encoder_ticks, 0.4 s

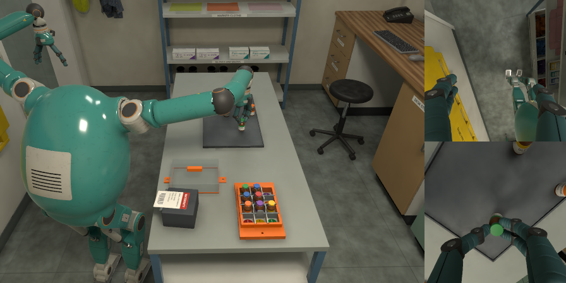R joints -39 105 54 86 106 -82 28, 391 -588 928, 1 1 -100, 87 -50 1, 13, tips 0 -15 145, 12 15 146, -12 15 146. L joints 159 102 -105 111 -60 108 -48, 376 355 1126, 0 0 -100, 0 -100 0, 126, tips 0 75 145, 12 -74 147, -12 -74 147. Torso joints 414. Base. Camera -884 -760 1772, 77 19 -61, 24 -97 0
1601,3240,2661,3023,3252,1110,2368,13,0,-15,145,12,15,146,-12,15,146,3854,3211,850,3315,1364,3272,1498,126,0,75,145,12,-74,147,-12,-74,147,414,0,0,2048

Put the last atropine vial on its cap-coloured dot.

1647,3176,2780,3025,3203,941,2358,0,0,-6,140,12,6,143,-12,7,143,3853,3211,849,3317,1364,3271,1499,126,0,75,145,12,-74,147,-12,-74,147,415,0,0,2048
